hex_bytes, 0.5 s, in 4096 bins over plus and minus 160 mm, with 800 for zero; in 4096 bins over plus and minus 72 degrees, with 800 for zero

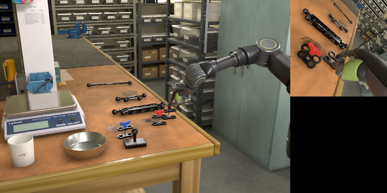R 140 468 1212, -2 100 2, -29 -2 96, 0, tips 33 71 88, 32 108 106, 6 47 62, -12 44 57, -26 42 54. Camera 535, 0 32 95, 100 1 0

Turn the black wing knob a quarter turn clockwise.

7EE83D78C8067FB7DCFFF8008008007F57E6809800800800800800800800800800
